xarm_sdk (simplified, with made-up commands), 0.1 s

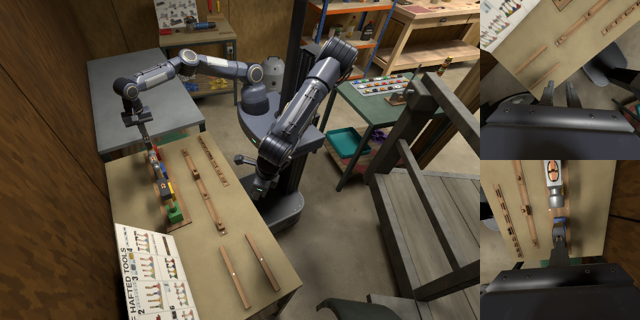R 658 -81 1059, 1 0 -100, 100 0 1, 0. L 375 427 1085, 12 -12 -99, -71 -71 0, 23. Base. Camera 622 800 1746, -30 -60 -74, -89 45 -1
right.set_servo_cartesian([657.7, -81.2, 1059.1, 179.6, -0.2, 90.0])
right.set_gripper_position(0)
left.set_servo_cartesian([374.9, 427.4, 1085.1, 179.8, -9.6, -44.9])
left.set_gripper_position(177)
base.move(0.0, 0.0, 0.0)

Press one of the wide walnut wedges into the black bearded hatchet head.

right.set_servo_cartesian([657.1, -81.7, 1071.2, 180.0, 0.2, 90.5])
right.set_gripper_position(178)
left.set_servo_cartesian([375.0, 427.3, 1084.9, 179.8, -9.6, -44.9])
base.move(-0.2, 0.0, 0.0)
